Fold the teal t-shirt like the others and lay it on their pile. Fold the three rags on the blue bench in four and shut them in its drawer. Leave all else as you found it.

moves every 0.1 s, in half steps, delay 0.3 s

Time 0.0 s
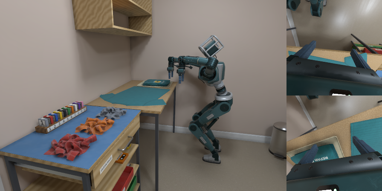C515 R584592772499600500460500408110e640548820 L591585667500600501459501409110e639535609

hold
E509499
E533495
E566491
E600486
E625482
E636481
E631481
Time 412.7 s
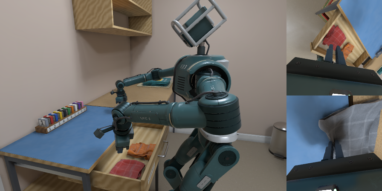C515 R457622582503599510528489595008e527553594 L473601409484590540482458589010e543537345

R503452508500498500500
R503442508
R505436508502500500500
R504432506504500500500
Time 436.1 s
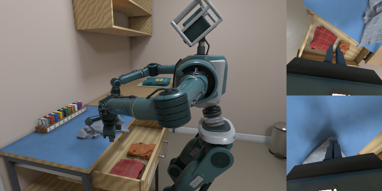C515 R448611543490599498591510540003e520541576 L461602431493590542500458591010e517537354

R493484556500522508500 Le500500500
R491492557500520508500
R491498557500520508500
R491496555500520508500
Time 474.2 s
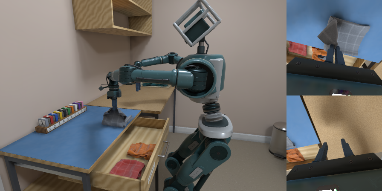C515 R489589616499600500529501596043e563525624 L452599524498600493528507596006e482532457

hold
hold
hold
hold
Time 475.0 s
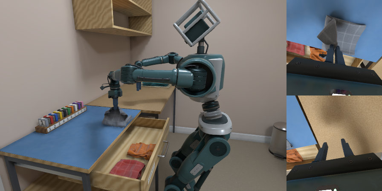C515 R490589619499600500529500596043e564525628 L453599527498600493528507596006e483532461

L502502508496500501500
L504506515494500502500
L507512525490500503500
L509518531487500504500
L511524536485500504500
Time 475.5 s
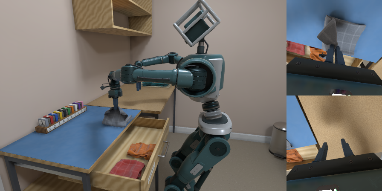C515 R490589619499600500529500596043e564525628 L453599527498600492528508596006e483532463

L510528535485500504500
L508534535485502504500
L507536531487502506500
L506540529489500505500
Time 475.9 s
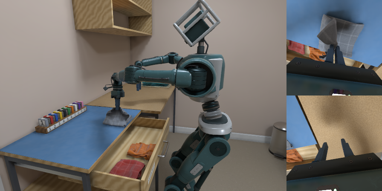C515 R490589619499600500529500596043e564525628 L455602533495599484528517594006e486534474

L505542524490500503500
L504542520492500502500
L503536518
L503526516501502502500e532534530
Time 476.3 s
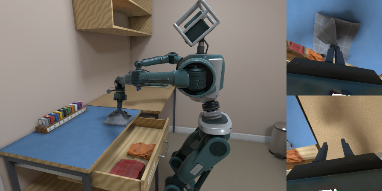C515 R490589619499600500529500596043e564525628 L457611541492596473528528592006e494541488

L500518508e519534509
L498512499501500502500e504526501
hold
hold
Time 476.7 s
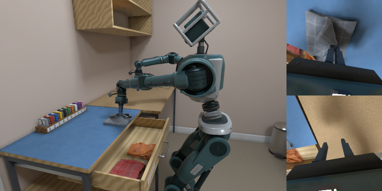C515 R490590619499600500529500596043e564525628 L458617544491595471528530591006e503549498

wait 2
L498500501
L499502502502498499512
L500502506506498498500
L504504513510500497513
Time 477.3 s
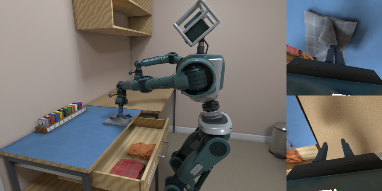C515 R490589619499600500529500596043e564525628 L458619544491595471528531591006e504552498

L505502526515500496500
L511502538519500494500
L516500547521500494500
L515498546523500493500
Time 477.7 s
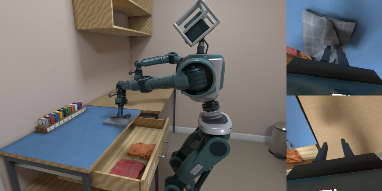C515 R490589619499600500529500596043e564525628 L458619545492596474527527592022e503552498

L507488531519500494500e483490484
L500476515515500494500
L499462502513500494500
L499452496512500497503
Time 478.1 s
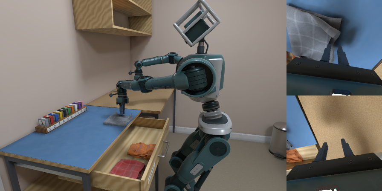C515 R490589619499600500529501596043e564525628 L461619554497599489528511595022e503552498

L496454487508500498500
L494460481506500498500
L494468471
L491472463504500499504
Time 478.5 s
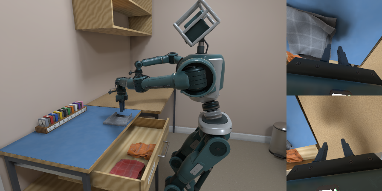C515 R490589619499600500529501596043e564525628 L460612555500600499529501596025e496549490

L488478460
L488482460503500497500e477490450
L490488465
L492492473502500499500
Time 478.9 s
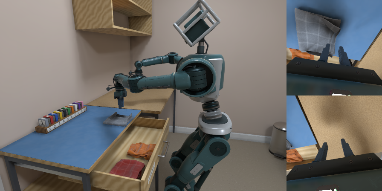C515 R490589619499600500529501596043e564525628 L459605550500600502529498596029e490547480

L496498485
L498500494
hold
hold
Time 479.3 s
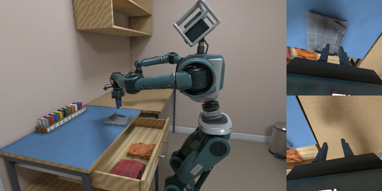C515 R490589619499600500529501596043e564525628 L457602543501600504529495596029e486546471

L497500490500500500503
L494500479500500500507
L492504465
L490506457500500500504
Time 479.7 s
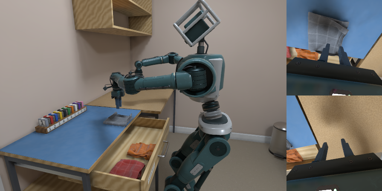C515 R490589619499600500529500596043e564525628 L456602542501600505529495596029e486546470

L489510453
L489512453500500500505
L490516457
L491518461
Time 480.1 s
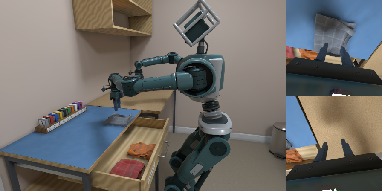C515 R490589619499600500529501596043e564525628 L454603534501600505529495596040e484547463

L494524466
L494530471499500498503
L494540479
L496546487
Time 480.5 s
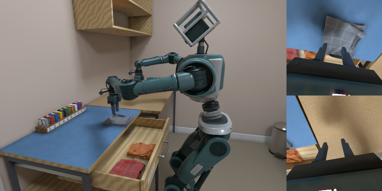C515 R490589619499600500529501596043e564525628 L452606526501600505529495596045e483549455

L500546492
L499540498
L500532500e503508503
L501522502
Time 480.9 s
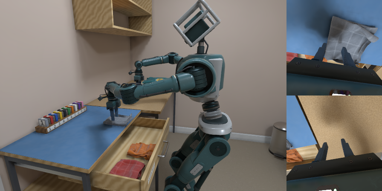C515 R490589619499600500529500596043e564525628 L451615522502600504529495596048e483553451

L500512500
hold
hold
hold
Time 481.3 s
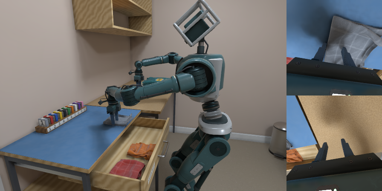C515 R490589619499600500529500596043e564525628 L451620521502600504529495596048e484555452

L500500500
L500504500
L500508500
L500510500
L500508500
L500508500
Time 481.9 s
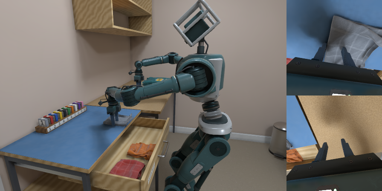C515 R490589619499600500529500596043e564525628 L451622521502600504529495596048e484556452

L500508500
L500508500
L500508500
L500510500
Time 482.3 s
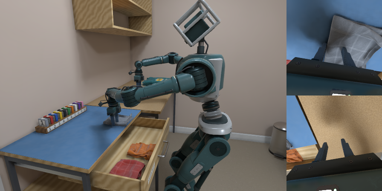C515 R490589619499600500529500596043e564525628 L451624521502600504529495596048e484557452

hold
hold
L501510502500500500496
hold
L501508504500500500493
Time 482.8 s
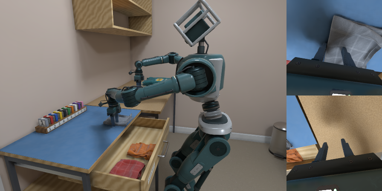C515 R490589619499600500529500596043e564525628 L451624521502600504529495596047e485557452

L502508506
L501508502499500498495
L501508504
L501508502500500500495
